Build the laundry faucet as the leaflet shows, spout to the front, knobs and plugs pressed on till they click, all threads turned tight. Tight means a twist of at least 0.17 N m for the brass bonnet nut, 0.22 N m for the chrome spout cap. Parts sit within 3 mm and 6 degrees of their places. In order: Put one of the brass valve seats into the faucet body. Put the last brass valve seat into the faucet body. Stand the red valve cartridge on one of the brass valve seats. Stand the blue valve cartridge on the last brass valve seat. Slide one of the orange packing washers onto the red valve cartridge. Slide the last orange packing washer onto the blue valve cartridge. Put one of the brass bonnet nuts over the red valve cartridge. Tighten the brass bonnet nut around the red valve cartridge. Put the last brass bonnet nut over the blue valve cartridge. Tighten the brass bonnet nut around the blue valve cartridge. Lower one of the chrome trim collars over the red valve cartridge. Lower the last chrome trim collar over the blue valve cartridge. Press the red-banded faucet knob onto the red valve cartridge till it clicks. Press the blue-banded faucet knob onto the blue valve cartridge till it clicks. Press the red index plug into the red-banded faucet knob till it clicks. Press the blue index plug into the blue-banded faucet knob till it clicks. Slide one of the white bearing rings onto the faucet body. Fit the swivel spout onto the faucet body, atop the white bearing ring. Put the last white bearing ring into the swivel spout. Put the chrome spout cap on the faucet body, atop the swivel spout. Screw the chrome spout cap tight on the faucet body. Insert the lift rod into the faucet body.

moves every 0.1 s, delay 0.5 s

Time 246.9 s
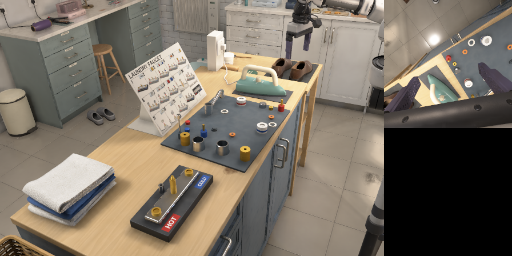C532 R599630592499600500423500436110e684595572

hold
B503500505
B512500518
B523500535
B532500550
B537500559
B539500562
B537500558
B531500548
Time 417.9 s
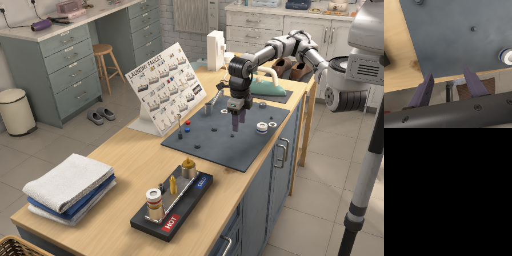C532 R535675533500600500549500587055e602621593

R517522521e527515492
R508517511
R503511505
R501505501
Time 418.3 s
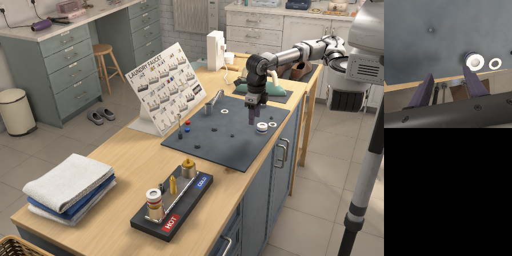C532 R553683555499600500549501587055e636628592

R500502500
hold
R500500500
hold
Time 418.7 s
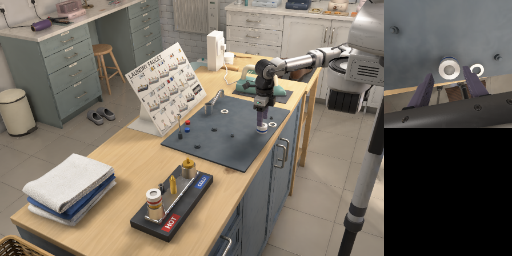C532 R562692565500600500549500587055e649634587

R500504500
R500511500
R501515499
R501516499
R500512500
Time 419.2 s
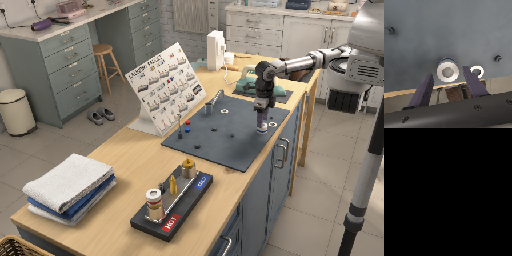C532 R562694565500600500549500587055e650635587

R499506500
hold
hold
hold
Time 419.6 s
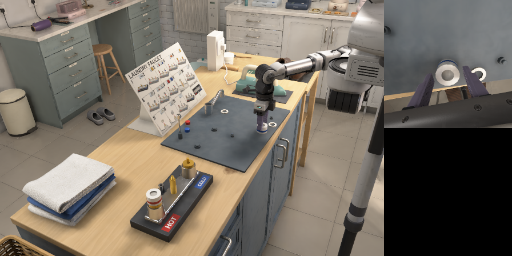C532 R563698565500600500549500587055e650636587

R500500500500500500460
R500500500500500500460
R500500500500500500460
hold
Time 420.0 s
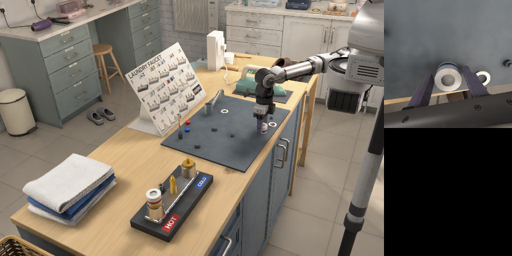C532 R563701565500600500549500587055e649638587

hold
R500500500500500500460
R500500500500500500490
R500500500500500500490
R499494499500500500490
R496485496
R488477487
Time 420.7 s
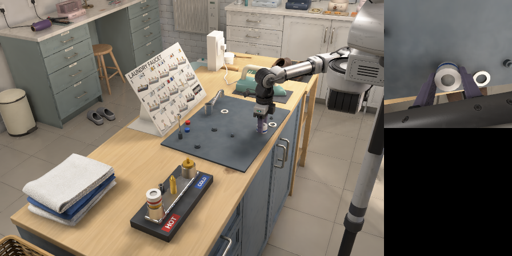C532 R563701565500600500549500587042e649638587

R476472475
R467471466
R462473460
R460476458
R459478457
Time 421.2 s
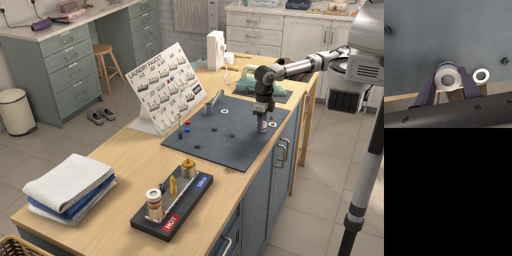C532 R561697564500600500549500587042e649636587

R459480456
R458481456e431488487
R458483456e434490482
R457484455e436489476
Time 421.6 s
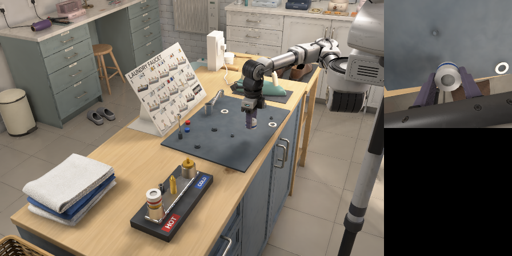C532 R546684549500600500549500587042e627630593

R457486455
R457487455500500500500
R457489455
R457491454
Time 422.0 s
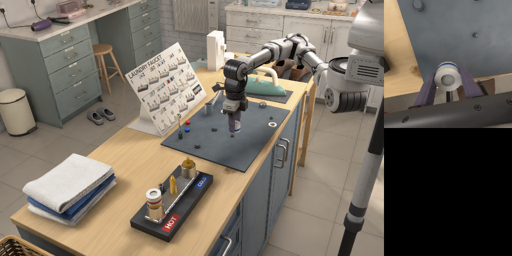C532 R527676530500600500549500587042e596623592

R459495456
R461500460
R469504469
R479508480e482508479
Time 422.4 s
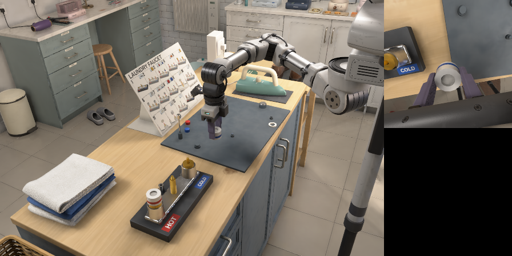C532 R507669511501600500549499587042e569618580

R488510490
R495509496
R499505499
hold
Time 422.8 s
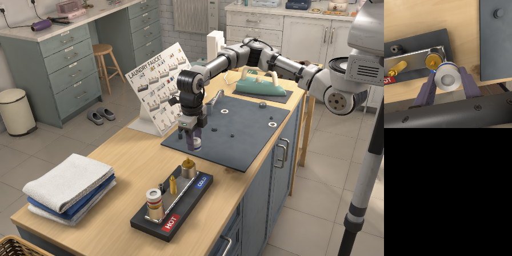C532 R489668493501600500549500587042e548615563

hold
hold
R500501501
R500502500
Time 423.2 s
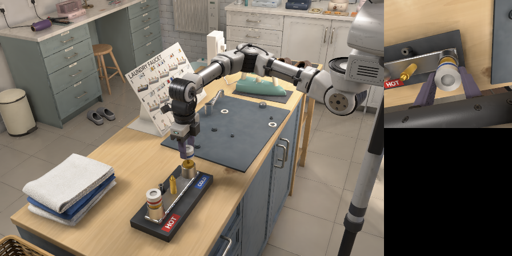C532 R484671489500600500549500587042e543618557

R500503500
R500503500
R500503500
R501502500
R501502500
R500502500
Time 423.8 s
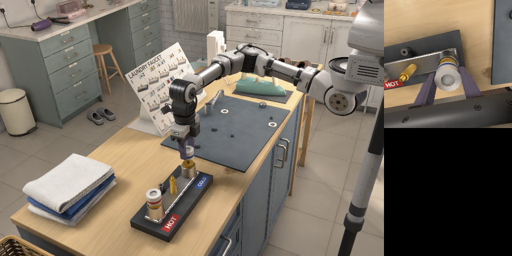C532 R484672489500600500549500587042e543618557

R500503500
R500504500
R500504500
R500504500
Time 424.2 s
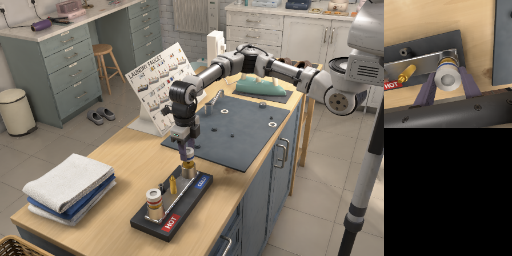C532 R484673489500600500549500587042e543619557

R500504500
R500505500
R500505500
R500504500
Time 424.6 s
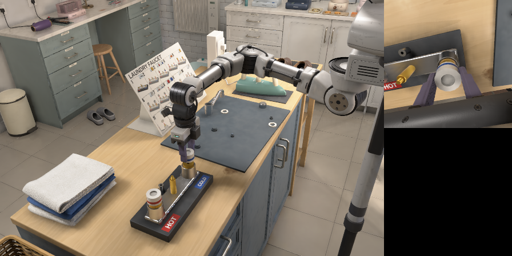C532 R484674489500600500549500587042e543620557

R500503500
hold
hold
R500504500
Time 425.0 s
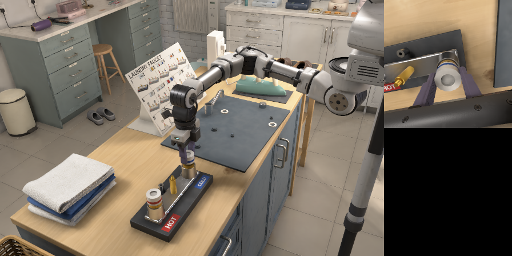C532 R484676489500600500549500587042e542620557

R500506500
R500508500
R500510500
R500512500
R500513500
hold
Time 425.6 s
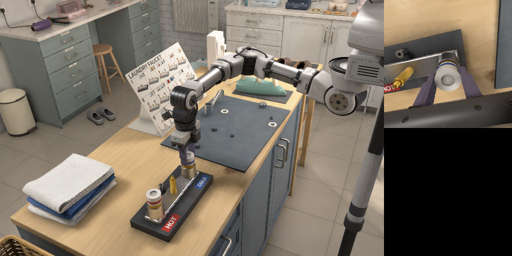C532 R484677489500600500549500587042e542621557

hold
R500508500
R500505500
R500501500
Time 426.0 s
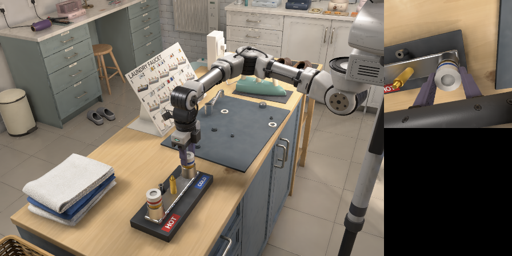C532 R484678489499600500549500587042e542621557

R500498500
hold
R500498500
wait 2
R500500500
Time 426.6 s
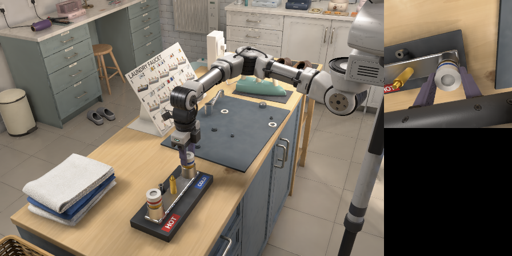C532 R484678489500600500549500587042e542621557

hold
hold
hold
R500500500500500500510
R500500500500500500509
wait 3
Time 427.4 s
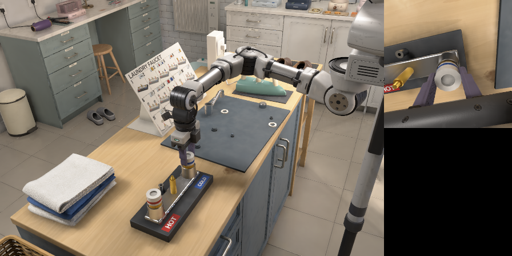C532 R484678489500600500549500587042e542621557

hold
R500495500
R500483501
R500472508
R500465525
R498465542
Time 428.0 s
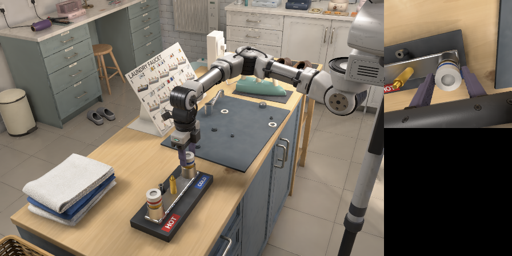C532 R484678489500600500549500587051e542621557

R497473555
R497484563
R497492566
R497498566
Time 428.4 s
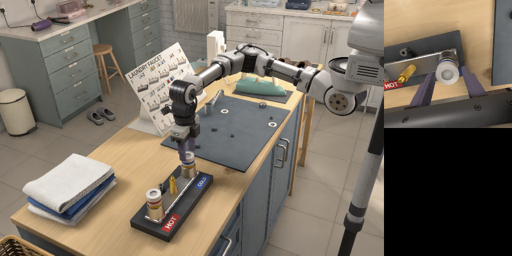C532 R484671490500600500549500587051e543617558

R497503566e523509522
R497507566
R496512565
R497517564
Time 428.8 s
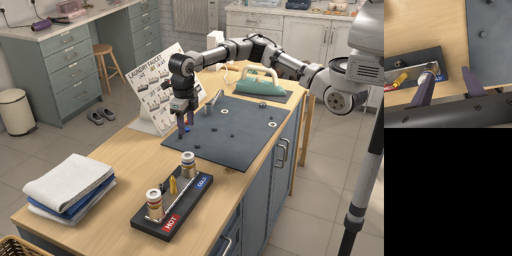C532 R484659513500600500549500587051e554613568

R497522562
R497528559
R497536555
R498542548
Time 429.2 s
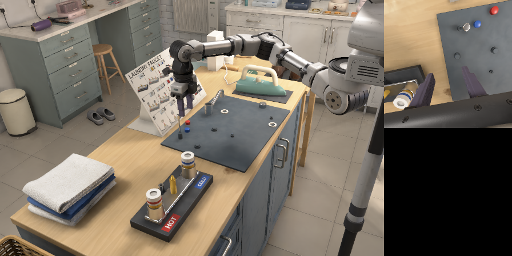C532 R484660542500600500549500587051e565616578

R498547537
R498546524
R499537512500500500500
R500525505
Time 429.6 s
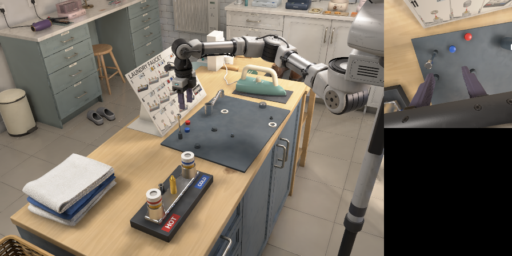C532 R484669569500600500549500587051e572621583

R500514501
R500507500
R500503500
hold
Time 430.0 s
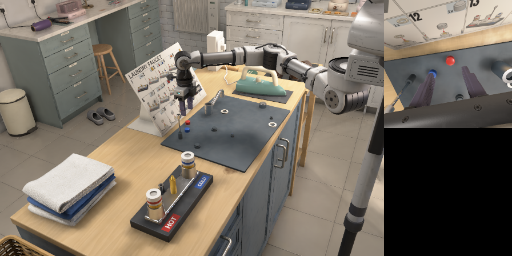C532 R484688586500600500549500587051e574631585

hold
R500505500500500500482
R500509500
R500510500
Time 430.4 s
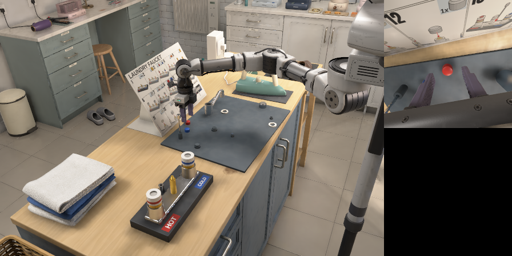C532 R484696588500600500549500587051e574634585

R499509500
hold
R500502499
hold
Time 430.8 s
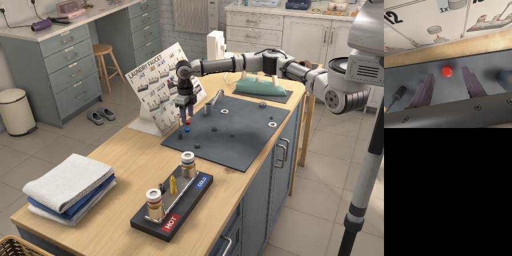C532 R484697588500600500549500587051e574635585

R500500500
hold
hold
R500500500500500500467
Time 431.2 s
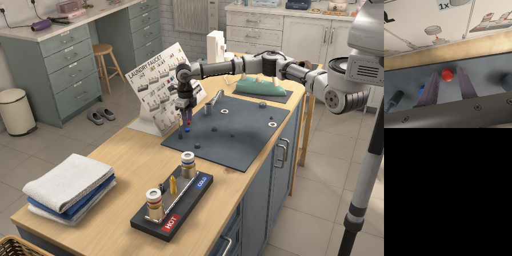C532 R484700588500600500549500587033e573637584

hold
hold
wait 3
R500498500
R500488499
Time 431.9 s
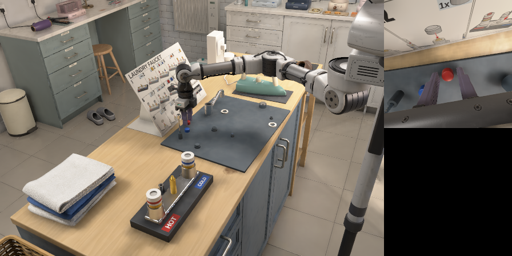C532 R484700588500600500549500587033e574637584

R500475497
R499460490
R497449481
R495447469
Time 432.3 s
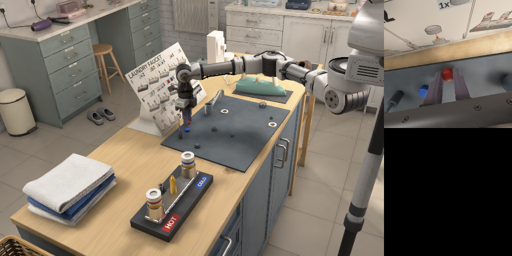C532 R484700588500600500549500587019e574637584

R494452459
R493460450
R493467444500500500500
R492474441
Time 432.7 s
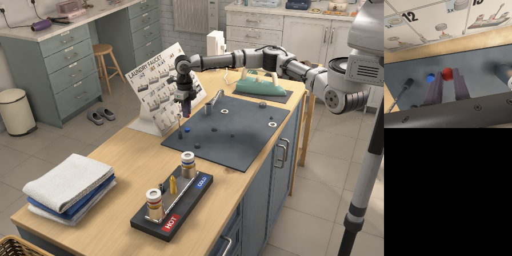C532 R484687585500600500549500587019e574632585

R491478438
R492483436
R492487436
R491490435
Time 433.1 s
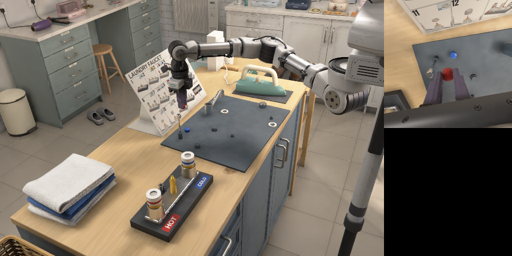C532 R480668566500600500549500587019e569620581

R491492435e471497468
R491495435
R491498435
R491500434
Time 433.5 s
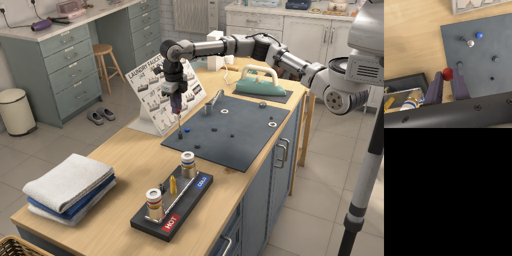C532 R475659538500600500549500587019e559614573

R491502434
R491504435
R491506435
R491509435
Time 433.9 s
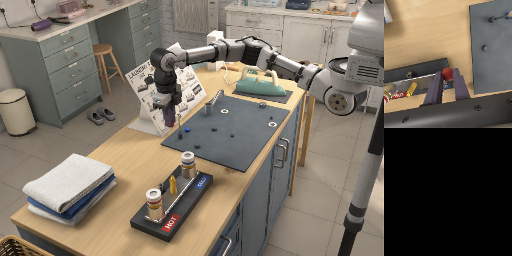C532 R470656510500600500549500587019e546612559

R492512436
R492515440
R493517447
R495517462
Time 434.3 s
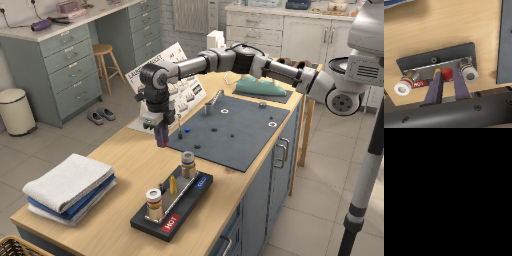C532 R465657481501600500549500587019e534612540

R497515478
R498511490
R499507496
R499504499
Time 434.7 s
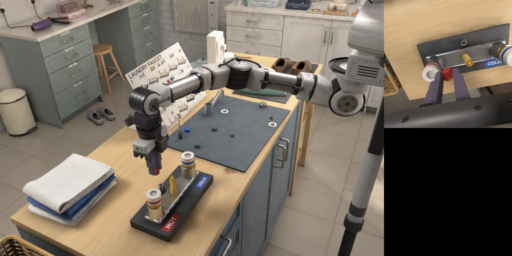C532 R460662454501600500549500587019e527614517

hold
R500500501501500500500
hold
hold
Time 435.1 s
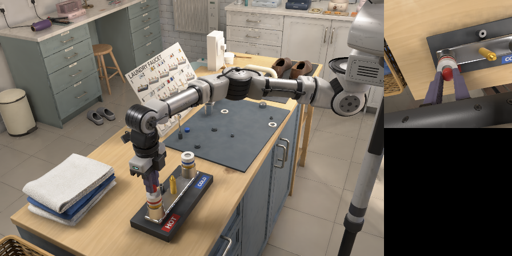C532 R458668445500600499549500587019e525618505

hold
R500501500
R500502500
R501503500
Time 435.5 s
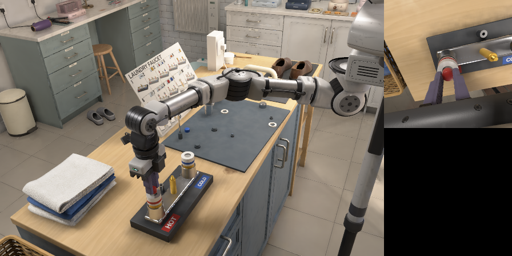C532 R458669445500600500549500587019e525619505

hold
R500502500
R499503500
R500503500
R500502500
R500503500
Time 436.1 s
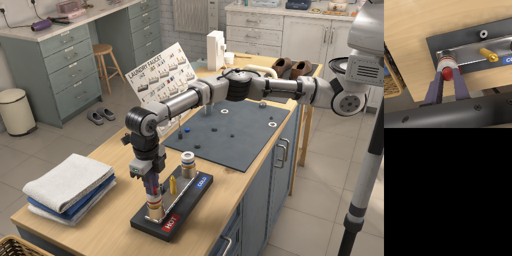C532 R458669445500600500549500587019e525619505

R500504500
R500504500
hold
R500500500
